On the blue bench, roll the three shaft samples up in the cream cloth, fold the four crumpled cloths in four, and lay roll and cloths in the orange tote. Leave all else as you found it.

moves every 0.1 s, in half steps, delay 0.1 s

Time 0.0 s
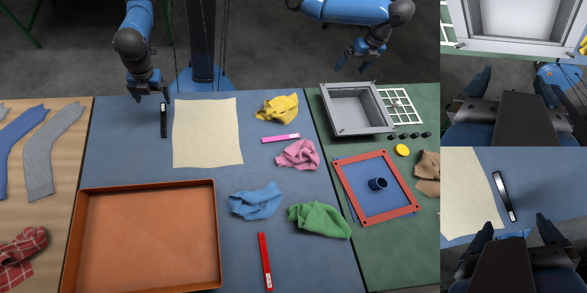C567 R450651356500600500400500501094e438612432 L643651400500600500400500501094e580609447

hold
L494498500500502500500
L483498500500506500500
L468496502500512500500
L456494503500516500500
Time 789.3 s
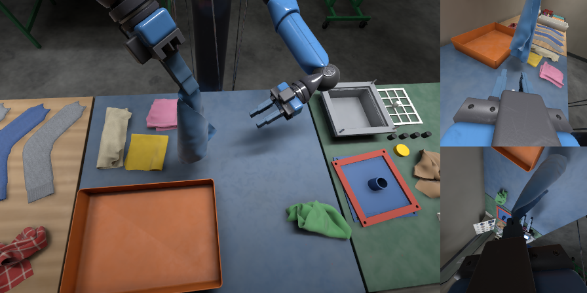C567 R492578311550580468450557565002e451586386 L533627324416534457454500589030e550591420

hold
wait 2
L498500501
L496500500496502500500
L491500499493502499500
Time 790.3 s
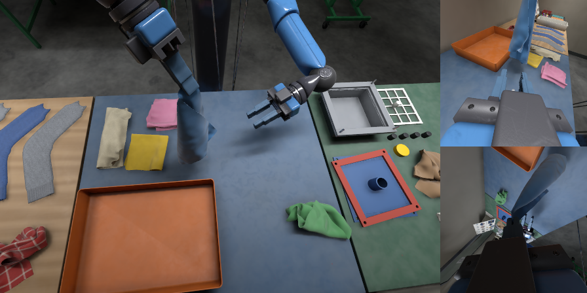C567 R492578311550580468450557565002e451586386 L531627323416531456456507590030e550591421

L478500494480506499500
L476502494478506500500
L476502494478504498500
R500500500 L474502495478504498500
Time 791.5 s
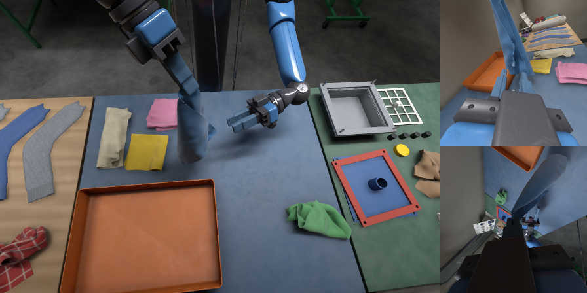C567 R492578311550580468450557565002e451586386 L514628319411511455466549580030e553591417

L469502487
L468502485
L470504484
L473502487
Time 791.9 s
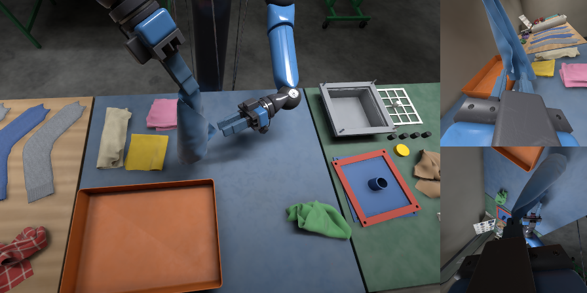C567 R492578311550580468450557565002e451586386 L507629316411510456467551579030e553591414

L477502490
L482502492
L486500493
L490500496
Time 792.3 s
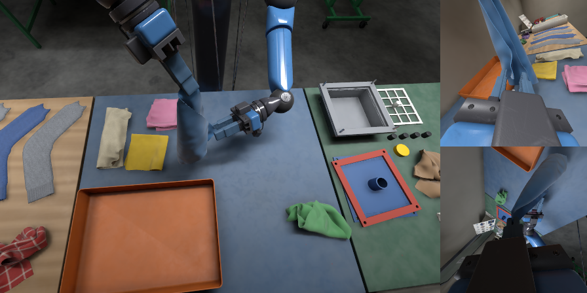C567 R492578311550580468450557565002e451586386 L502630314411510456467551579030e553591413

L494500496
L497500499
hold
hold
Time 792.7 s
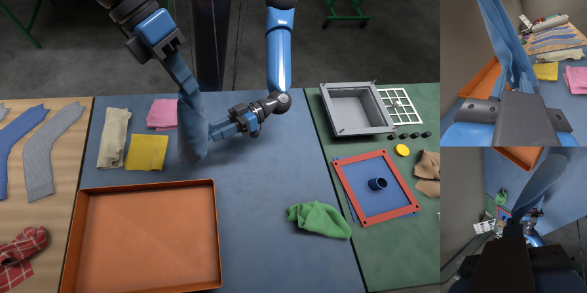C567 R492578311550580468450557565002e451586386 L501630313411510456467551579030e553591412

hold
L500500500500500500488
hold
hold
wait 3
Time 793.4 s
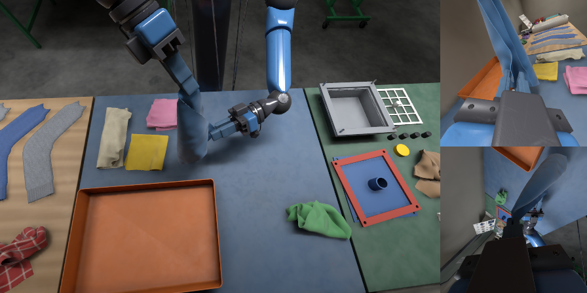C567 R492578311550580468450557565002e451586386 L501630313411510456467551579018e553591412

L500500500500500500483
hold
hold
hold
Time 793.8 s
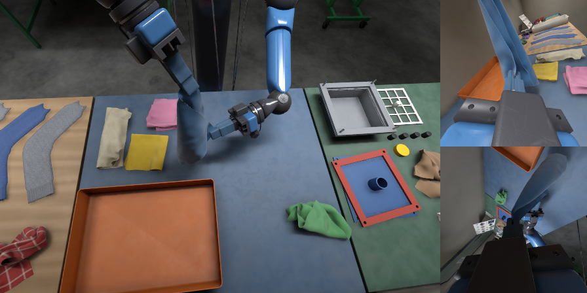C567 R492578311550580468450557565002e451586386 L501630313411510456467551579002e553591412

hold
hold
hold
hold
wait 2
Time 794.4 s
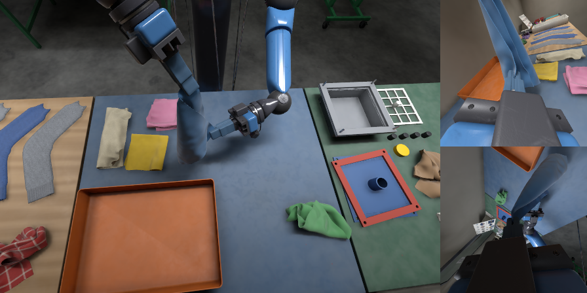C567 R492578311550580468450557565002e451586386 L501630313411510456467551579002e553591412

R498500501498498501500 L503498501
R498500501494496502500 L507496501501500497500
R497498503493492503500 L512494502502500495500
R497498503491490506500 L514492503501502493500
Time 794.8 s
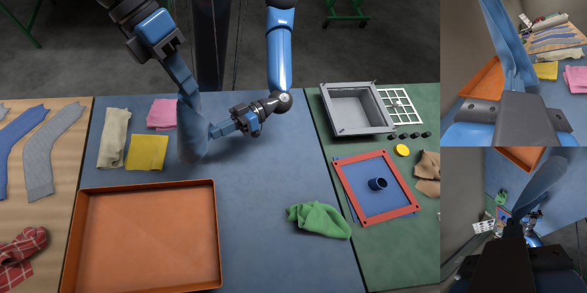C567 R491578311550580467448558562002e451587387 L502630313411512456467551579002e553591412

R494498502488486507500 L519492503503502490500
R494500502486482508500 L520490503503502490500
R494500502487482510500 L520488501503502490500
R494500502485482510500 L522488500504502490500
